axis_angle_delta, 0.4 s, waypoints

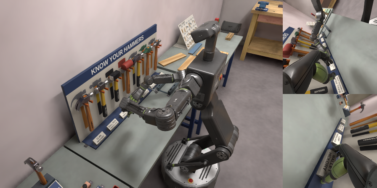R 513 97 29, 42 -3 -91, 1 100 -3, 95, tips 14 -9 124, 21 101 124, 4 101 125, -13 92 121, -27 93 107. L 358 372 199, 34 0 -94, 0 100 0, 29, tips 15 -25 124, 24 -69 125, 6 -69 125, -9 -40 66, -21 -39 59. Base. Camera -267 1195 1186, 43 -66 -62, -85 -53 -2

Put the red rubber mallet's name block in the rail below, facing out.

right position: 0.0 0.0 0.1; rotation: -0.42 0.90 -0.12 0.2; gripper: 7.5; thumb: 0.0 0.7 0.2; index: 0.0 -0.5 0.1; middle: 0.0 -0.3 0.0; ring: 0.0 0.0 0.0; little: 0.0 0.0 0.0
left position: 0.0 0.0 0.0; rotation: 0.82 -0.57 0.03 0.1; gripper: 2.9; thumb: 0.0 0.1 0.0; middle: 0.0 0.0 0.0; ring: 0.0 0.0 0.0; little: 0.0 0.0 0.0
base: 0.0 0.0 0.0
